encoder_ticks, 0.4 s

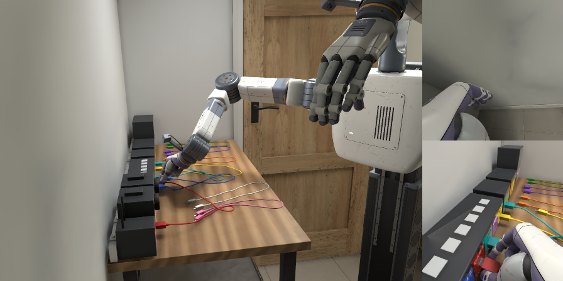R joints 99 74 -128 102 -140 85 -6, 486 -588 39, 49 -29 -82, -50 -87 2, 8, tips 16 32 124, 15 65 125, 7 45 63, -10 43 56, -22 42 51. L joints 112 35 -72 85 77 -98 47, 601 170 433, 0 0 -100, -100 0 0, 96, tips 15 12 123, 21 -106 124, 4 -106 125, -13 -107 122, -28 -104 102. Torso joints 693. Base. Camera 1104 463 551, -61 -74 -29, -77 64 -2
3173,2892,587,3210,460,3021,1979,8,16,32,124,15,65,125,7,45,63,-10,43,56,-22,42,51,3318,2445,1234,3013,2918,932,2582,96,15,12,123,21,-106,124,4,-106,125,-13,-107,122,-28,-104,102,693,0,0,2048

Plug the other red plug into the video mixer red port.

3173,2891,587,3209,459,3019,1979,16,16,26,124,15,69,125,7,44,69,-10,43,60,-21,39,56,3318,2445,1234,3014,2919,932,2582,96,15,12,123,21,-106,124,4,-106,125,-13,-107,122,-28,-104,102,693,0,0,2048
